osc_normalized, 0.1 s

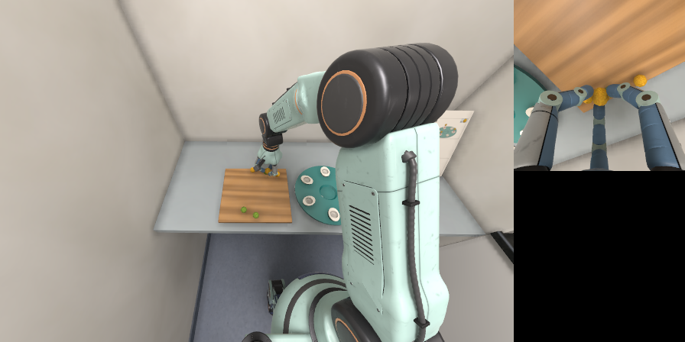R 474 162 45, 1 1 -100, 89 45 1, 21, tips 0 -18 146, 17 10 146, -16 9 146. Base. Head 0 54. Camera 42 210 642, 58 0 -81, 0 -100 0

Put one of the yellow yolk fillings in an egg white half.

[-0.006, -0.146, 0.001, 0.005, -0.002, -0.044, 0.91, 0.000, 0.000, 0.000, 0.000, 0.000, 0.000, 0.000, 0.000, 0.000, 0.000, 0.000, 0.000, 0.000, 0.000]
